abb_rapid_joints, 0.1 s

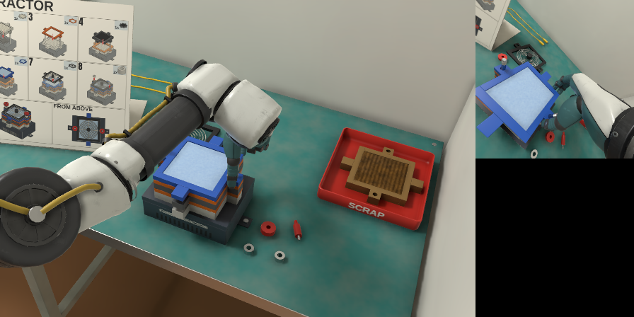R joints 15 46 75 64 -62 -30, 478 -511 114, -1 4 -100, 96 27 0, 70, tips 15 3 124, 24 90 125, 6 85 125, -10 43 56, -22 41 51. Torso joints 451. Base. Camera -126 -735 733, 68 25 -69, 39 -92 6
MoveAbsJ [15.0,46.4,74.9,64.1,-62.4,-30.3], vmax, fine, tool0;
g_MoveTo 69.8;
Set_thumb [15.5,2.5,124.5];
Set_index [23.6,89.7,125.2];
Set_middle [6.2,84.9,124.9];
Set_ring [-10.3,43.0,56.1];
Set_little [-21.9,41.5,51.1];
Set_torso [450.7];
Set_base [0.0,0.0,0.0];

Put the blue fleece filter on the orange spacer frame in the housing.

MoveAbsJ [15.2,46.3,74.4,64.2,-62.5,-30.7], vmax, fine, tool0;
g_MoveTo 75.0;
Set_thumb [15.5,-0.9,124.5];
Set_index [23.6,93.8,125.2];
Set_middle [6.2,89.0,124.9];
Set_ring [-10.7,42.6,55.5];
Set_little [-21.2,40.6,51.9];
Set_base [0.1,0.1,0.0];
